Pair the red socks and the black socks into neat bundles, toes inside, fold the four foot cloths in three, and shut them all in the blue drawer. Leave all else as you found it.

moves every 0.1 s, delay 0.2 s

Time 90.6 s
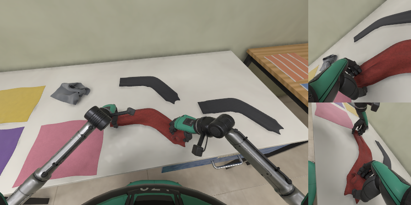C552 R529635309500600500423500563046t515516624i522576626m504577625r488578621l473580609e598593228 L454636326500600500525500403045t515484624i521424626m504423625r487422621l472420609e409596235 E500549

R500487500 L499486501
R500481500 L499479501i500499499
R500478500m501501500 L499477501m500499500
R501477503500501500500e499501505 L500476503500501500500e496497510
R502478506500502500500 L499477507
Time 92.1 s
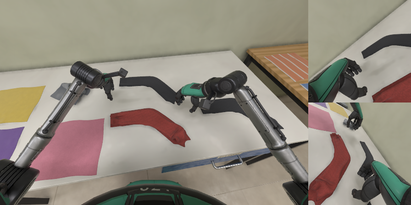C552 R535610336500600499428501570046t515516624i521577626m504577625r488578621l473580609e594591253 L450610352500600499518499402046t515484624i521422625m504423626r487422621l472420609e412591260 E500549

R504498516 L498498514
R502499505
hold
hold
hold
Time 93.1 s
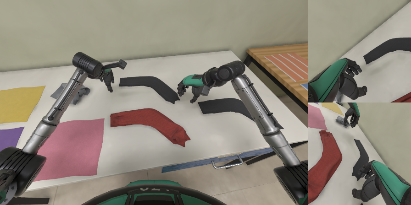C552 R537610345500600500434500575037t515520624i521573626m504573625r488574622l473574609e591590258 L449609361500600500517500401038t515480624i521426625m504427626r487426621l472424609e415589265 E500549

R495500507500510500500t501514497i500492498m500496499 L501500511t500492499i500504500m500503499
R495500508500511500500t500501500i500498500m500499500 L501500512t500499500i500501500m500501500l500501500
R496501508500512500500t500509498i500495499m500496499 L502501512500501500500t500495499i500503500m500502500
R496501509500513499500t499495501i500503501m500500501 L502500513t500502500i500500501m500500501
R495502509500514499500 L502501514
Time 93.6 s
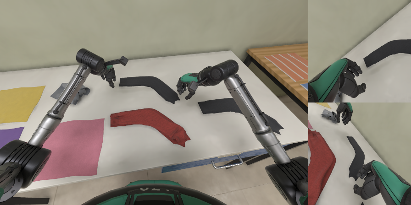C552 R535610348500600500448500585026t516528624i521567625m504570625r488571622l473573609e587592260 L449610366500600500516500401030t515475624i521430625m504430625r487429621l473427609e417588270 E500549

R494502509501515500500 L501501515t500503501i500499500m500499500
R495503510501516500500m500501500 L501503515500501500500
R495503510500516500500i500501500 L502502515
R494503510500516500500t500499500 L502503514
R495504510500517499500 L502503515501501500500
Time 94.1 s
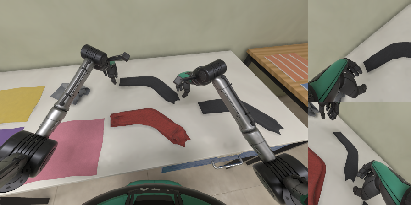C552 R532611354500600500476500597032t515524624i521570626m504570626r488571622l473573609e580594263 L450611375500600499514499401032t515477625i521430625m504430626r487429621l473427609e421585275 E500549

R495505509500517499500 L502504515
R495505509501518499500 L502504514500501500500
R495505509501518500500 L502504514
R495506508500518500500 L502505514501501500500
R495506508500518500500e485498509 L501505513
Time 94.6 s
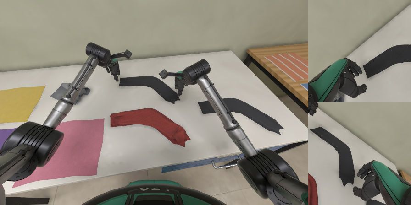C552 R530614359500600500505500600032t515523624i521570626m504571626r488571622l473573609e571595266 L451613382501600499513499401032t515477625i521430625m504429626r487429621l473427609e425582280 E500549

R495506507500519499500e491495512 L501506512500501500500
R496506507500519499500e494493514 L502505511
R497507506500519500500e494492514 L502506511
R497507506500519500500e494491513 L502506510501501500500
R497507505500518499500e492491513 L501506510
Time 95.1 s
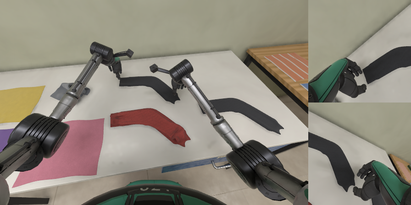C552 R527618362500600499538501592032t515523624i521570626m504571626r488571622l473573609e566592272 L452616388500600499512499401032t515477625i521430625m504429626r487429621l473427609e428579284 E500549

R497506504500517499500e489494511 L500506509
R498507504500515500500e487496507 L501507508500501500500
R497508503500511500500 L502508507
R498507503501507500500 L501508507
R498509502500505500500 L501510506
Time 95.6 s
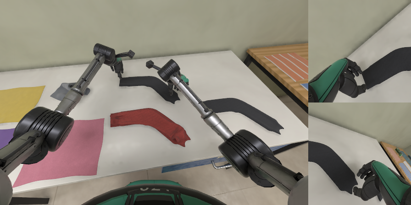C552 R526622365500600499563500578032t515523624i521570626m504571626r488571622l473573609e560589277 L452620393501600499510499400032t515477625i521430625m504429626r487429621l473427609e432576287 E500549

R499510502500504500500 L501510505
R498509502500503500500 L501511505
R498510502500503500500 L500511505
R499510502500504500500 L501512504
R499509501500504500500 L501511503
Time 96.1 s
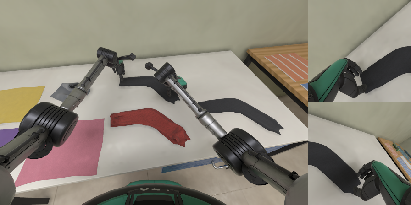C552 R525627366500600499568500573032t515523624i521570626m504571626r488571622l473573609e556589277 L452626396501600499510499400032t515477625i521430625m504429626r487429621l473427609e435574290 E500549

R499509501500503500500 L501511503
R500509501501503500500 L500510503501501501500
R500508500501503500500 L501510502
R499507500500502500500 L501509502500500500500
R499506500500502500500 L500508501
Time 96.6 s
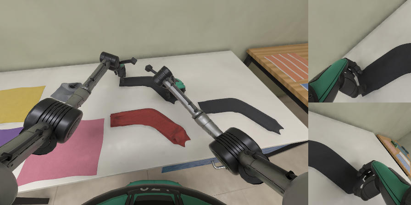C552 R525632367500600500573500568032t515523624i521570626m504571626r488571622l473573609e554589277 L453632398500600500509500400032t515477625i521430625m504429626r487429621l473427609e438573291 E500549

R500505500500502500500 L500506501
hold
R500501500
L500500500
hold
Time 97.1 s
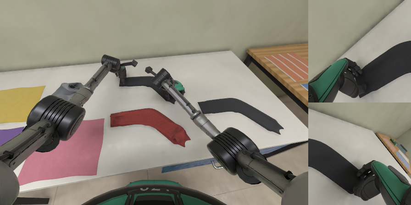C552 R524634367500600500575500567032t515523624i521570626m504571626r488571622l473573609e553589278 L453635398500600500509500400032t515477625i521430625m504429626r487429621l473427609e440572292 E500549

hold
R500501500 L500502500
R500503500 L500504499
R500505499 L500505499
R500505499 L500505500
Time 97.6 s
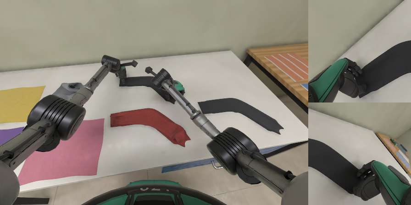C552 R524635367500600500575500567032t515523624i521570626m504571626r488571622l473573609e553589278 L453636398500600500509500400032t515477625i521430625m504429626r487429621l473427609e440572292 E500549

L500503500
hold
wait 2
Rt500505500i500494500m500495500r500495500l500495500 Lt500494500i500505500m500505500r500504500l500505500
hold
Ri500494500m500495500r500495500l500495500 Lt500494500i500505500m500505500r500504500l500505500
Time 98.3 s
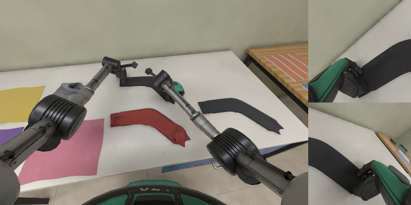C552 R524636367500600500575500567032t515523624i521570626m504570625r488570622l473573609e552589278 L453637398500600500509500400032t515477625i521430625m504430625r487429621l473427609e440571292 E500549

Rt500504500i500494500m500495500r500495500l500495500 Lt500495500i500505500m500505500r500504500l500505500
Ri500494500m500495500r500495500l500495500 Lt500495500i500505500m500505500r500504500l500505500
Rt500504500i500494500m500495500r500495500l500495500 Lt500495500i500505500m500505500r500504500l500506500
Rt500504500i500493500m500495500r500495500l500495500 Lt500495500i500506500m500505500r500504500l500506500
Rt500504500i500493500m500495500r500495500l500495500 Lt500495500i500506500m500505500r500504500l500506500
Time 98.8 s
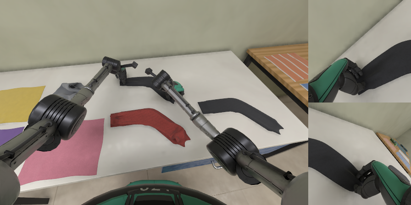C552 R524636367500600500575500567015t515531624i521560626m504561626r488561622l472563609e552589278 L453637398500600500509500400013t515468625i521439626m504439625r487436621l472437609e440571293 E500549

Rt500504500i500493499m500494499r500495500l500495500 Lt500494500i500506500m500505500r500504500l500506500
Rt500504500i500493499m500494500r500495500l500495500 Lt500494500i500506500m500505500r500504500l500506500
Rt500505500i500494499m500495500r500495500l500495500 Lt500493499i500507499m500505500r500504500l500506500
Rt500505500i500495499m500495500r500495500l500495500 Lt500491499i500508498m500506499r500504500l500506500
Rt500506500m500495500r500495500l501495500 Lt500496499i500508498m500506499r500505500
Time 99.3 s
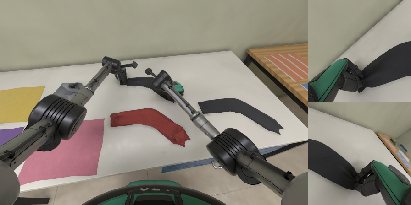C552 R524636367500600500575500567002t515535625i521551626m504553626r488554622l472556609e552589278 L453637398500600500509500400002t515463626i521445626m504445626r487442621l472446610e440571293 E500549

Rt500507500m500495500r500496500l501495500 Li500503499m500506499r500505500
Rt500510497i499494498m500498499 Lt501487496i499506498m500503498r500507500
Rt502526489i498486494m500493496 Lt502471489i498513495m501506496r500506500
Rt504539480i497479490m501489494 Lt505458479i498519490m501510494
Rt506541477i499476488m501488493 Lt506456476i498522489m501511494
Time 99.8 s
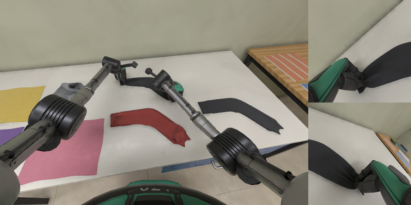C552 R524636367500600500575500567000t515538626i521549625m504549626r488547622l473549609e552589278 L453637398500600500509500400000t515463626i521450626m504449626r487451622l472450610e440571293 E500549

hold
Ri497479489
hold
L499502500
R500495501 L499496500
R500487501 L500488500
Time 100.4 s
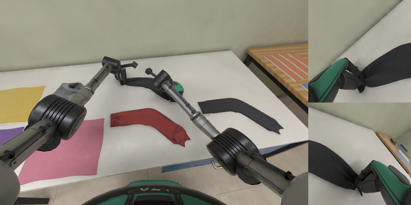C552 R524636367500600500575500567000t514542624i522547625m505548626r488547622l473549609e552589278 L453637398500600500509500400000t515460625i521448626m506449625r487453621l472451610e440571293 E500549

R499479501 L501480499
R499474500 L502474498
R500470498 L501470495
R501469496500499500500 L501469493500499500500
R502469493500498500500 L503469489500498500500e486505494
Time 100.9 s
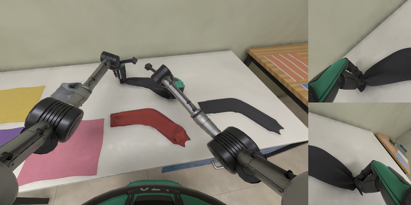C552 R524625366500600500575500567000t514542624i522547625m505548626r488547622l473549609e553588279 L453626397500600500509500400000t515460625i521448626m506450625r487453621l472451610e437573290 E500549

R504470489e511500501 L504469485500498500500
R506471484499498500500 L504471480499498500500
R507472481t507533481 L504472477
R507476480 L504475475499498500500
R507479479500499500500t507532481 L504478475
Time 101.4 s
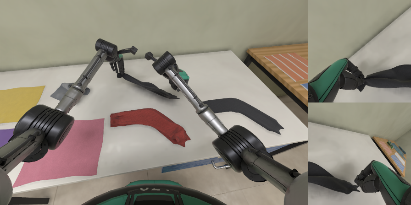C552 R526611361500600500572500569000t513547622i522546624m505548625r488547622l473549609e558588278 L455612390500600500513500401000t515460625i521448626m506450625r487453621l472451610e429577286 E500549

R507483481500498499500t502495502i499503501m499502500r500504500l500502500 L504482477
R507487484i499504501l500504500 L503486480499499500500
R504492490i499502500 L502492488
R502497496499500500500t504519491i498488494m500494496
Rt505529484i498482491m500491494
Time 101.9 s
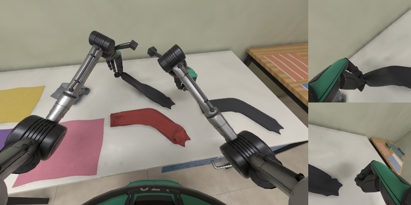C552 R530601352500600500571500570000t514545623i521551626m504550626r488551622l473551609e563590275 L457602378500600500515500401000t515460625i521448626m506450625r487453621l472451610e426581282 E500549

Rt507533480i498479489m501490493 L500500500
Rm501490494
Rt507529482m501489494
Ri498480490
R498502500t507524485i498484492m503492495r499502500l499502500
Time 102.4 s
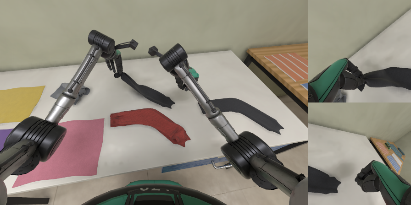C552 R530601351500600499571500570000t512550621i521550625m502551625r488551622l473552609e563590275 L457602378500600500515500401000t515460625i521448626m506450625r487453621l472451610e426581282 E500549

R494505502500499500500t505503497i500501499m502504499r499511501l497512502
R491508504500497500500t503474504i500523502m500522502r498522501l499525501
R489510505500497500500t502464504i500527501m500527501r500523500l501527499
R488513506500496500500t502466503i500524500m501521500r501515499
R487515506500496500500t500482500i499513499m501511499r501511499
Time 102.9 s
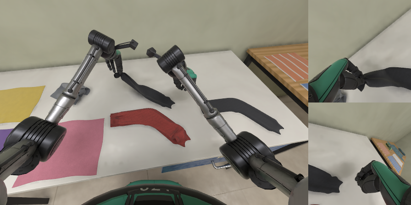C552 R527604353500600499569500573024t515530624i522568626m503570626r486571623l471576610e561590275 L457602378500600500515500401000t515460625i521448626m506450625r487453621l472451610e426581282 E500549

R486517506500495501500
R486518506501495501500
R487519506501495500500i500501500
R489521506500495500500
R490522505500495500500
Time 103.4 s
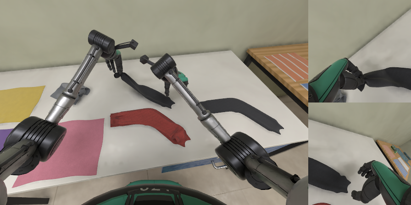C552 R520612356500600500563500578054t515512624i521581625m504581625r487582622l472583609e558591275 L457602378500600500515500401000t515460625i521448626m506450625r487453621l472451610e426581282 E500549

R492522504501496500500
R494521503501497500500e501501498
R495521503500497501500
R496520502
R497519501500499500500
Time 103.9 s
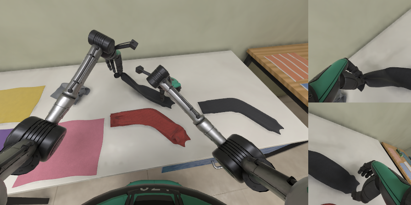C552 R516624358501600500557500582054t515512624i521581625m504581625r487582622l472583609e557592274 L457602378500600500515500401000t515460625i521448626m506450625r487453621l472451610e426581282 E500549

R498517501501499500500
R499514501
R500510500500499500500
R500504500
R499501500
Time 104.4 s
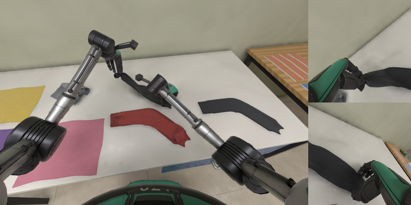C552 R515633359500600500555500583054t515512624i521581625m504581625r487582622l472583609e556593272 L457602378500600500515500401000t515460625i521448626m506450625r487453621l472451610e426581282 E500549

hold
hold
hold
R501502500
R501504500
R500506500
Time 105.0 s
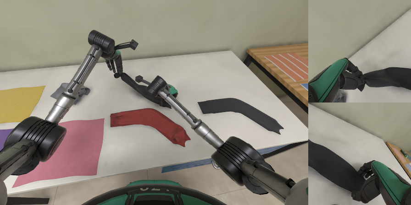C552 R514634359500600500555500584054t515512624i521581625m504581625r487582622l472583609e556593272 L457602378500600500515500401000t515460625i521448626m506450625r487453621l472451610e426581282 E500549

R499505500
R500503499
hold
hold
R500501500
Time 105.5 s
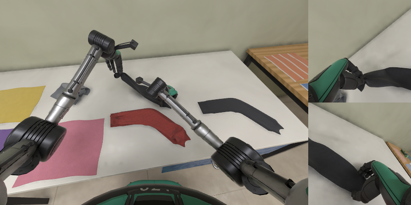C552 R514636359500600500555500584054t515512624i521581625m504581625r487582622l472583609e556593272 L457602378500600500515500401000t515460625i521448626m506450625r487453621l472451610e426581282 E500549

Rt500503500i500497500m500498500r500497500l500496500
Rt500506500i500495500m500495500r500495500l500494500
Ri500495500r500495500l500494500
Rt500504500i500495500m500495500r500495500l500494500
Rt500504500i500495500m500496500r500495500l500494500
Rt500504500i500495500m500496500r500495500l500494500
Rt500504500i500495500m500496500r500495500l500494500
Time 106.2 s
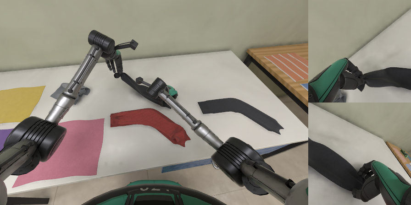C552 R514636359500600500555500584041t515519624i521574625m504575625r487575622l472574609e556593272 L457602378500600500515500401000t515460625i521448626m506450625r487453621l472451610e426581282 E500549

Rt500504500i500495500m500496501r500495500l500495500
Rt500504500i500495500m500496501r500495500l500495500
Rt500504500i500495500m500496500r500495500l501495500
Rt500505500i500495500m500495500r500495500l501495500
Rt500505500i500495500m500495500r500495500l500495500
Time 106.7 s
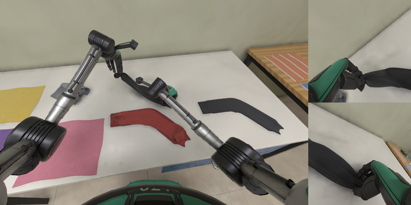C552 R514636359500600500555500584027t515525624i521566625m504568625r487566622l472564609e556593272 L457602378500600500515500401000t515460625i521448626m506450625r487453621l472451610e426581282 E500549

Rt500505500i500495500m500495500r500495500l500496500
Rt500505500i500494500m500495500r500495500l500496500
Rt500505500i500494500m500495500r500495500l500495500
Rt500505500i500494500m500495500r500494500l500495500
Rt500505500i500494500m500495500r500494500l500495500
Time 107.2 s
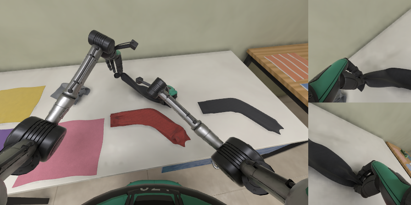C552 R514636359500600500555500584013t515532625i521559626m504560625r487559622l472558609e556593272 L457602378500600500515500401000t515460625i521448626m506450625r487453621l472451610e426581282 E500549

Rt500505500i500494500m500495501r500494500l500495500
Rt500506500i500493499m500495500r500494500l500495500
Rt500506500i500493499m500495500r500494500
Rt499507499i500493498m500494500
Rt499504499i500494498m500494500
